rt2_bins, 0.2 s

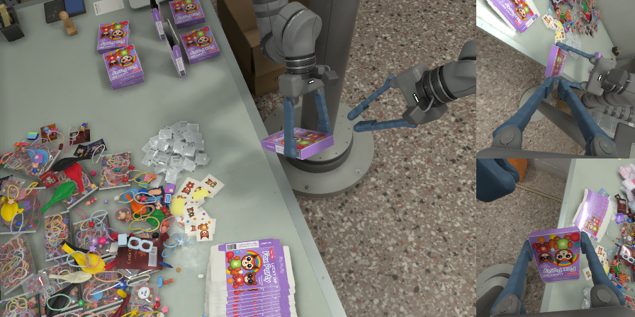R 565 -140 196, 59 8 -81, 57 -76 33, 101. L 575 -45 286, -17 -64 -74, -72 -43 54, 10. Camera 1079 -239 1013, -51 -6 -86, 2 100 -8

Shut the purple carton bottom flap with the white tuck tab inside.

0 131 114 123 136 136 101 74 127 150 135 128 128 128 234
